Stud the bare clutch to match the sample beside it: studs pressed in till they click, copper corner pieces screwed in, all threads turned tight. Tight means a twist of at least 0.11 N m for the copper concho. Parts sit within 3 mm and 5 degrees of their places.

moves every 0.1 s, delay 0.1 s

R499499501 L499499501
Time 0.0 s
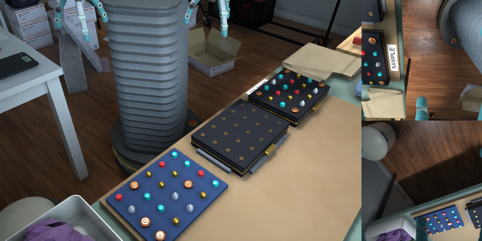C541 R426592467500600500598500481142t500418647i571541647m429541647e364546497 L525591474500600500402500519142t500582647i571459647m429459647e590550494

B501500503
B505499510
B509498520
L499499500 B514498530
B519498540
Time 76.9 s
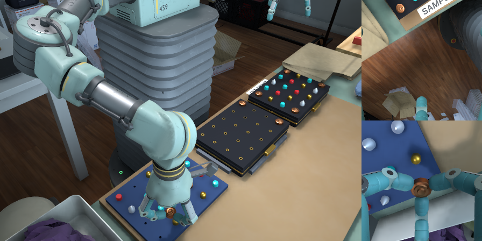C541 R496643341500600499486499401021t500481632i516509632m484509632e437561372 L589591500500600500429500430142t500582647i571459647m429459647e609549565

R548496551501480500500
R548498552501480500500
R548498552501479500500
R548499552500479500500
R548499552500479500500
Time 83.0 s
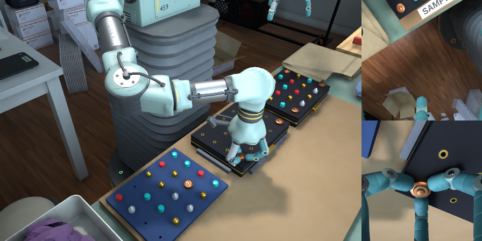C541 R541651384500600500584500554019t500481632i515508632m485508632e470593382 L589591500500600500429500430142t500582647i571459647m429459647e609549565

hold
R498499501500514500500
hold
hold
hold
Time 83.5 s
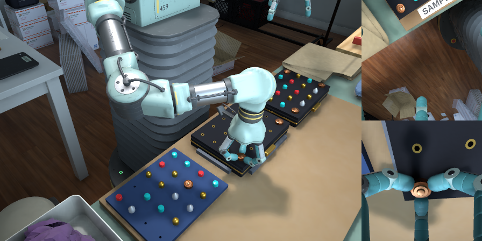C541 R541651384500600500598500518019t500481632i515508632m485508632e470595382 L589591500500600500429500430142t500582647i571459647m429459647e609549565

R498499501500497499500t500506497i493496496m507494495
R498499501500492499500t500502499i497499499m503498499
R498498500500474500500t500499500i501500500m499500500e501481493
R497498500500454500500t500498500i502501500m499501500
R498498499500437500500t500496500i503501500m498502500
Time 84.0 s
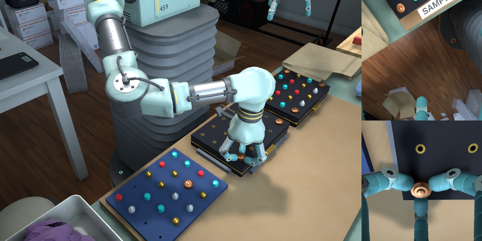C541 R540651384500600499593500538023t500480632i517509632m483509633e470591381 L589591500500600500429500430142t500582647i571459647m429459647e609549565

R498499500501428500500i503501500m498502500
R499499500501424500500m499502499
R499498500500422500500
R499498500500421500500i501501500m499501500
R499498500500421500500
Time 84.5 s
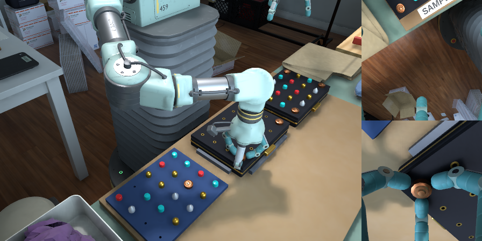C541 R540651384500600500518500598028t500477632i519510632m481511632e470583378 L589591500500600500429500430142t500582647i571459647m429459647e609549565

R499499500500421500500i501501500
R499499500500421500500
R498499500500421500500
R498498500500421500500i500501500
R499498500500421500500e505490500
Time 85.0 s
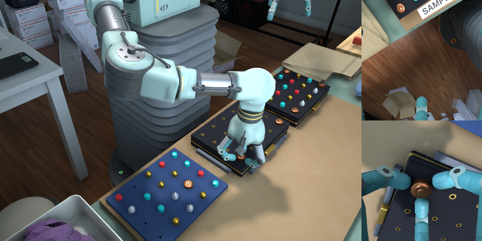C541 R540651384500600500423500563030t500477632i520511632m480511632e472576377 L589591500500600500429500430142t500582647i571459647m429459647e609549565

R499499501500421500500
R499499501501421500500
R499499500501421500500
R499498500500421500500
R498499500500421500500
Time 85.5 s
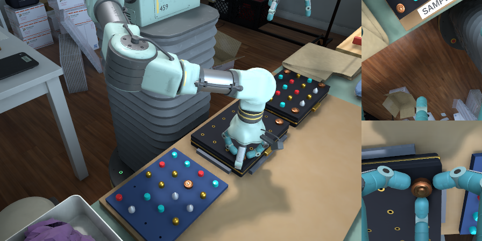C541 R540651384499600500407499463030t500477632i520512632m480511632e473571377 L589591500500600500429500430142t500582647i571459647m429459647e609549565

R499498500500421500500
R499499500500421500500
R499498500500421500500
R498499501501425500500t500504500i497498500m503498500
R498499500501445500500t500505500i496498500m504498500
